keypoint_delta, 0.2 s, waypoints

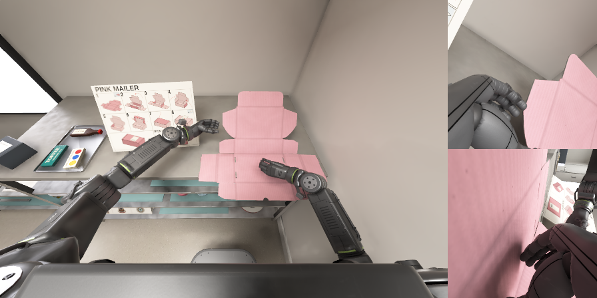R 205 580 358, -1 61 79, -100 -6 4, 46, tips 9 11 104, 13 70 105, 3 70 105, -10 71 102, -23 73 92. L -33 466 492, 99 14 -4, -1 -18 -98, 50, tips 13 -8 104, 18 -71 105, 4 -71 105, -10 -71 102, -23 -73 92. Base. Head 0 52. Camera 1451, 0 78 62, 100 0 0

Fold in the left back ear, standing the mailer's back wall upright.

R499506501509501497499502499t504498500i504499500m500500500r500500500 L512489498481560490496526482t500500500i500500500m500500500r500500500l500500500 B499500500
